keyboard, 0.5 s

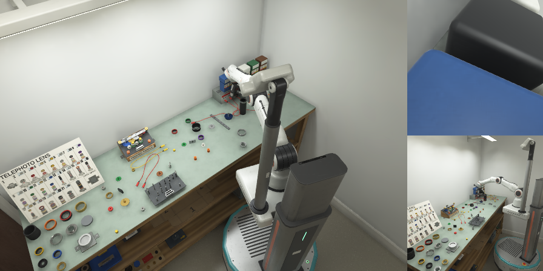R 156 1270 1614, -27 96 3, 85 23 48, 0, tips 23 55 154, 28 79 157, 9 64 89, -14 61 80, -31 59 73. Base. Camera 2110, -5 72 69, 100 7 0

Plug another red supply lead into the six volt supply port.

> thumb -5 -22 12 index -3 23 14 little -1 0 0
